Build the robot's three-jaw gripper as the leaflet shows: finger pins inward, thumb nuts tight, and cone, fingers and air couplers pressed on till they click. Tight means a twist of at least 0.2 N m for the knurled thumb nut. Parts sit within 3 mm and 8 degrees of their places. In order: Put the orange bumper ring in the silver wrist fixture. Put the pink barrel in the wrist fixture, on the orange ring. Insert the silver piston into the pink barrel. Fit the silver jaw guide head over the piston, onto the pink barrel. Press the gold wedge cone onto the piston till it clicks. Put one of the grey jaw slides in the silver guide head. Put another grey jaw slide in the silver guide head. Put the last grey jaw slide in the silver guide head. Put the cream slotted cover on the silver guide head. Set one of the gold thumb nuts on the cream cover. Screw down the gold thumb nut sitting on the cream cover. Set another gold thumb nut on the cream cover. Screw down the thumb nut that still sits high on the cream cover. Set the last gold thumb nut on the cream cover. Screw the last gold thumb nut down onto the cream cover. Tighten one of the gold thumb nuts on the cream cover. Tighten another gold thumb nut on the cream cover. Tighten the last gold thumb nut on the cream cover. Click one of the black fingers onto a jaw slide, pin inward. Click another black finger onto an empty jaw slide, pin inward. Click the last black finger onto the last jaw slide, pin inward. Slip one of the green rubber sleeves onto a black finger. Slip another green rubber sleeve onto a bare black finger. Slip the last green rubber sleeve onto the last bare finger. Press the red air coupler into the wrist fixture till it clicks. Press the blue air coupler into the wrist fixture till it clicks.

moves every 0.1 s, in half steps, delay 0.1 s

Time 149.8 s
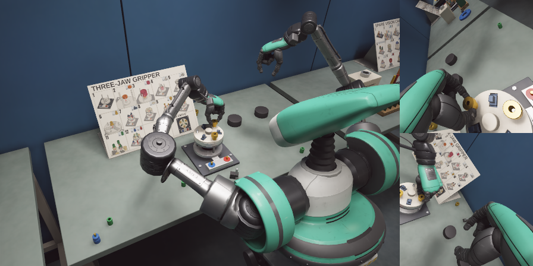C538 R564630501501600501413500549021t516522625i515571626m506544574r490540566l478539560e642643481 L514678487500600503414501449010t516469624i515435625m507455563r490458556l478458551e471641396

Lt500501500i500499500r500501500
Lt500501500i500499500r500501500
Lt500502500i500499500
Lt500502500i500498500
Lt499507500i500494500m500501502r500500501l500501501
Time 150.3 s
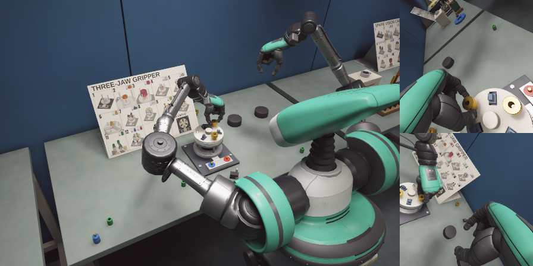C538 R564630501501600501413500549021t516522625i515571626m506544574r490540566l478539560e642643481 L514678487500600503412501453013t516472624i515432625m507455563r490458556l478458551e471642397

Lm500501505r500502503l500500503
Li500498500m500502507r500501506l501502505
Lm499501507r500501504l501501503
Lm499500506l501502503
Lr500500502l501501503
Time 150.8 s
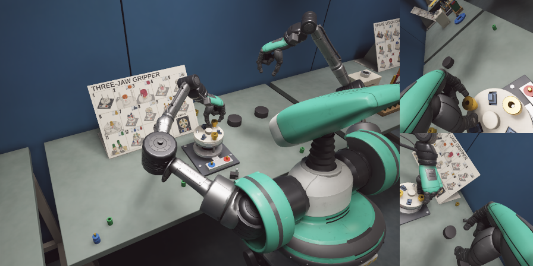C538 R564630501501600501413500549021t516522625i515571626m506544574r490540566l478539560e642643481 L514678487500600503412501453021t515478624i515428625m506457571r490460562l478460556e471642398

L502498499
L504494500503500491500r500500502l500500502e496500493
L507490503506500484500m500500501r500500502
L504492502506500487500r500500502l500500501
hold
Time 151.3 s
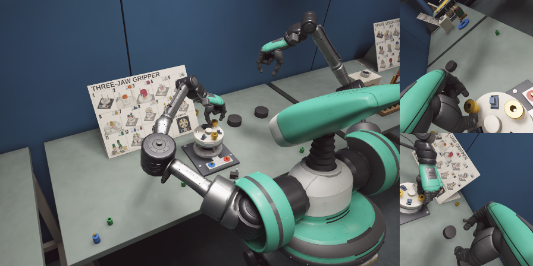C538 R564630501501600501413500549021t516522625i515571626m506544574r490540566l478539560e642643481 L516677487507600505412508453021t515478624i515428625m506457574r490460565l478461559e471642397

Lr500500501
hold
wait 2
L504500517499500498500
L511500531
L518502531
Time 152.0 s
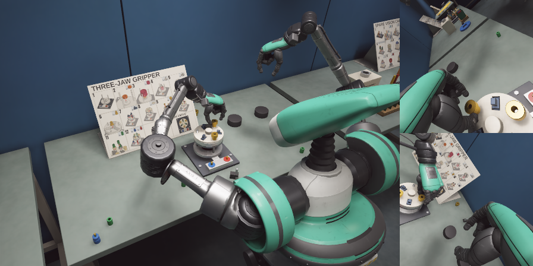C538 R564630501501600501413500549021t516522625i515571626m506544574r490540566l478539560e642643481 L516677488508600506412510454021t515478624i515428625m506457574r490460566l479461559e471643397

L526500521
L533500510t500494499
L534498497t502492499
L531498482t505492500
L521498474t507494500
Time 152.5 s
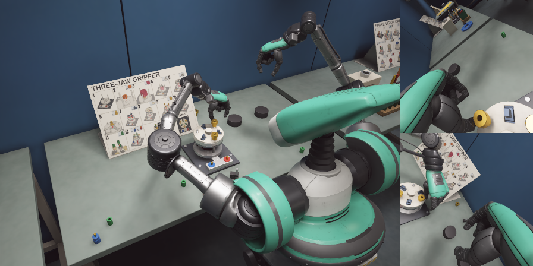C538 R563630501501600501413500549021t516522625i515571626m506544574r490540566l478539560e642643481 L521677493509599505412510454023t510480624i515428625m506457574r490460566l479461559e475643403

L507500467t510497501
L491500468t508502501e483494473
L478500476t504505501
L471502488t502507501
L471502502t499507501
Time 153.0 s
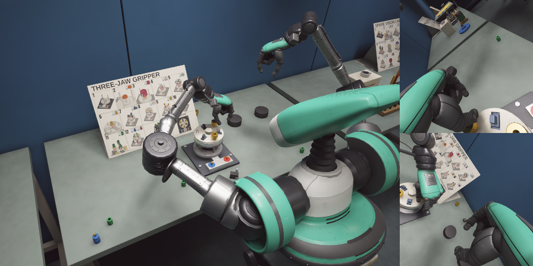C538 R564630501501600501413500549021t516522625i515571626m506544574r490540566l478539560e642643481 L523677487509599506412510454015t520472624i515428625m506457574r490460566l479461559e471643397

L474500515t497506500
L482500524t494505500
L492500531t492503500
L508500531t490499500
L521500525t490494499
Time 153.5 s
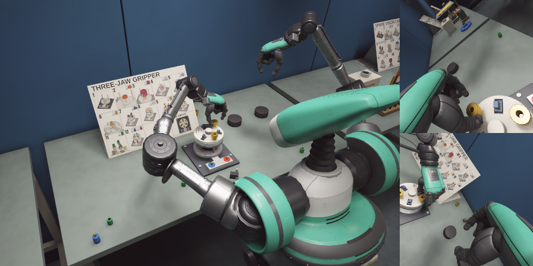C538 R564630500501600501413500549021t516522625i515571626m506544574r490540566l478539560e642643481 L517677490509599505412510453028t521485625i515428625m506457574r490460566l479461559e472644399

L531500511t493491499
L533498500t498490499e506492506
L528498484t503492500e497488492
L521498474t506493500
L508500469t510495501
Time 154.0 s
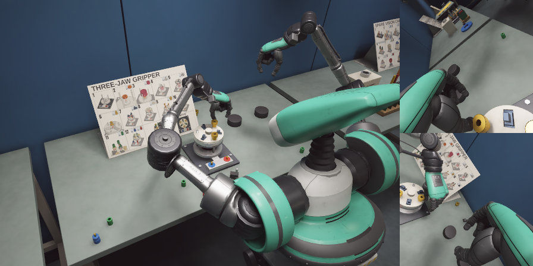C538 R564630501501600501413500549021t516522625i515571626m506544574r490540566l478539560e642643481 L523677493508599506412510454022t505479623i515428625m506457574r490460566l479461559e474643402

L496500467t511501501
L479502475t510506502
L470502486t507509502
L468504502t502511502
L471504514t498512501
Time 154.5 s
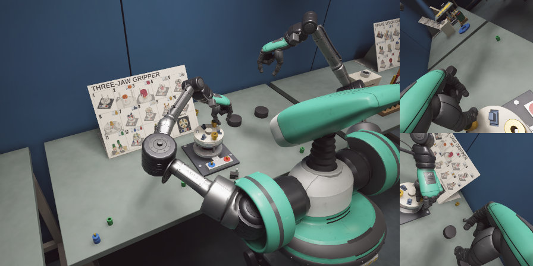C538 R564630501501600501413500549021t516522625i515571626m506544574r490540566l478539560e642643481 L521677486509599506412510454013t521470623i515428625m506457574r490460566l479461559e471643397

L482502524t494510501
L491502530t492508501
L505502530t491502500
L521500525t490496499
L529500512t492492499e513490516
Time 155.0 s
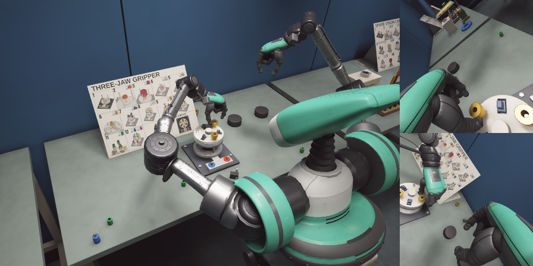C538 R563630501501600501413500549021t516522625i515571626m506544574r490540566l478539560e642643481 L517678491509599505412510453031t519489625i515428625m506457574r490460566l479461559e473644400

L533500500t496489499
L529498486t501488499
L524498475t506488500
L508498469t509492500
L496498464t512497501
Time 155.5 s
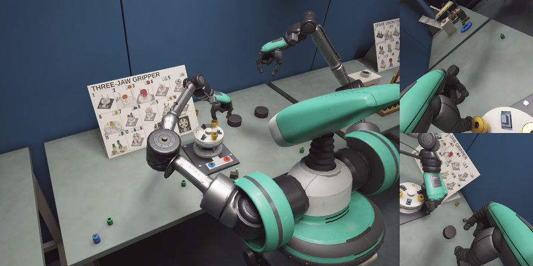C538 R564630501501600500413500549021t516522625i515571626m506544574r490540566l478539560e642643481 L523678492508599506412510454019t504477623i515428625m506457574r490460566l479461559e474643401

L480498472t511503502
L471502485t507507502
L468502502t504511502
L471502514t500512502
L480504525t495512502
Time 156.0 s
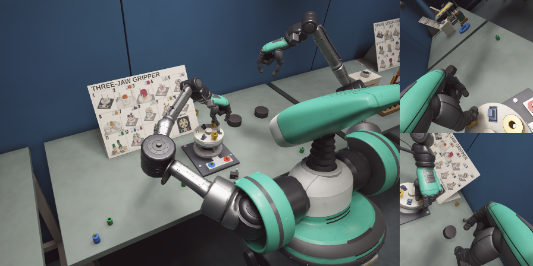C538 R564630501501600501413500549021t516522625i515571626m506544574r490540566l478539560e642643481 L521677486509599506412510454011t521469623i515428625m506457574r490460566l479461559e470643397

L491502530t493509501
L506502532t492504500
L519502526t491498499e518494524
L530500514t491492499e512490511
L533500500t494488499
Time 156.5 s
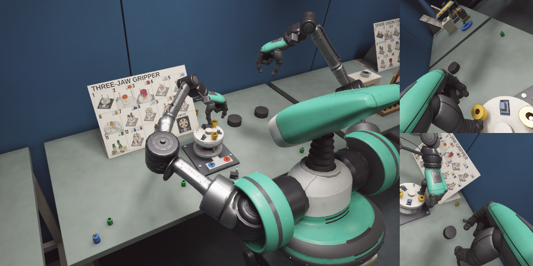C538 R563630501501600501413500549021t516522625i515571626m506544574r490540566l478539560e642643481 L518678493509599505412510453034t517491625i515428625m506457574r490460566l479461559e474644402

L531498485t499486499
L524498475t505486500
L508498469t509491500
L497498466t512496501
L480498472t512502502
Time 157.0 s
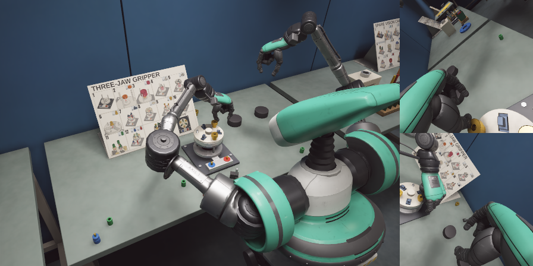C538 R564630501501600500413500549021t516522625i515571626m506544574r490540566l478539560e642643481 L524678490509599505412510454014t507471622i515428625m506457574r490460566l479461559e473643400

L471502485t507506502
L468504502t504509502
L470504517t499510501
L475502528t495511501
L477502534t493510501e516498525
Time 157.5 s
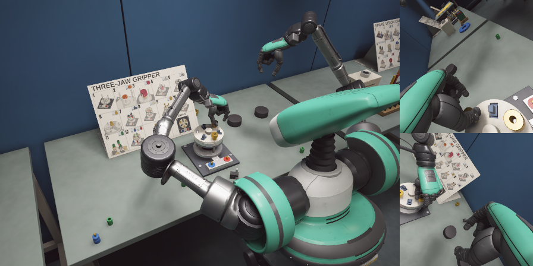C538 R564630501501600501413500549021t516522625i515571626m506544574r490540566l478539560e642643481 L519678487509599505412510454016t526473624i515428625m506457574r490460566l479461559e471644397

L485502529t488504501
Lt490499500
Lt495496499
Lt499496499
hold
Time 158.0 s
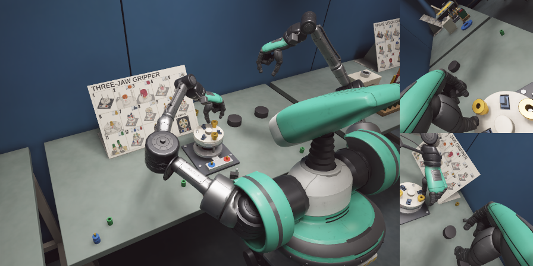C538 R564630501501600500413500549021t516522625i515571626m506544574r490540566l478539560e642643481 L516678492509599505412510454026t514483625i515428625m506457574r490460566l479461559e473644401

hold
Lt501499500
hold
L508498502
L523498509
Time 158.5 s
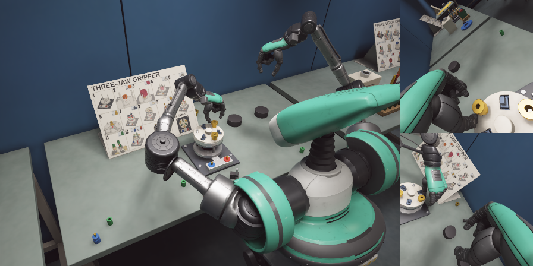C538 R564630501501600501413500549021t516522625i515571626m506544574r490540566l478539560e642643481 L516678492509599505412510454022t515479624i515428625m506457574r490460566l479461559e473644400

L533500510
L536500501t501498500
L535500487t503496500
L527500475
L515500469t508497501
